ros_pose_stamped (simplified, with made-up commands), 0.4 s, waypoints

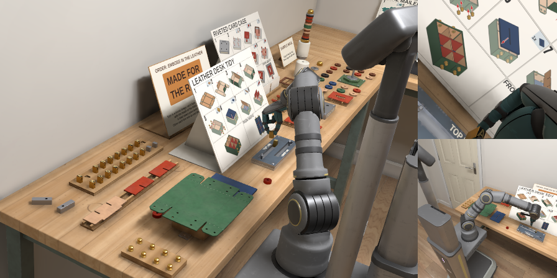R 339 -415 84, -14 -6 -99, 99 -3 -14, 3, tips 13 28 104, 14 50 106, 6 38 53. Base. Camera -196 1185 887, 38 -80 -46, -87 -48 12
pose: {position: {x: 0.3392, y: -0.4152, z: 0.0841}, orientation: {x: -0.716, y: -0.694, z: 0.071, w: 0.026}}
gripper: {position: 0.0029}
thumb: {thumb_x: 0.0131, thumb_y: 0.0282, thumb_z: 0.1045}
index: {index_x: 0.0139, index_y: 0.0498, index_z: 0.1057}
middle: {middle_x: 0.0057, middle_y: 0.0377, middle_z: 0.0530}
base: {forward: 0.0000, left: 0.0000, turn_left: 0.000}

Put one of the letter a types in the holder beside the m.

pose: {position: {x: 0.3359, y: -0.4499, z: 0.0623}, orientation: {x: -0.715, y: -0.691, z: 0.092, w: 0.041}}
gripper: {position: 0.0000}
thumb: {thumb_x: 0.0146, thumb_y: 0.0392, thumb_z: 0.1013}
index: {index_x: 0.0153, index_y: 0.0388, index_z: 0.1021}
middle: {middle_x: 0.0057, middle_y: 0.0377, middle_z: 0.0529}
base: {forward: 0.0001, left: 0.0002, turn_left: 0.000}
